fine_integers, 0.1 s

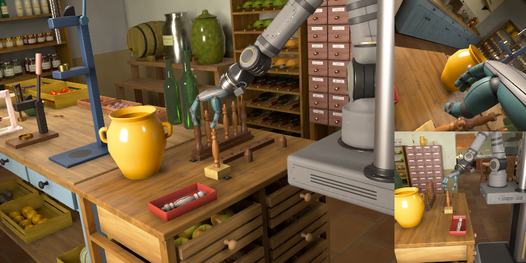R 409 228 177, 19 11 -97, 86 47 22, 32, tips 13 17 104, 18 61 105, 4 62 106. Base. Camera -444 978 506, 73 -62 -30, -66 -74 -10
40912,22776,17673,15397,25976,2993,3161,1255,1710,10439,1781,6103,10512,378,6158,10554,0,0,0

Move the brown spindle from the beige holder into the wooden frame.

42124,18526,17515,16866,26299,526,3170,1269,1691,10441,1778,6109,10510,381,6154,10558,-7,-7,-3
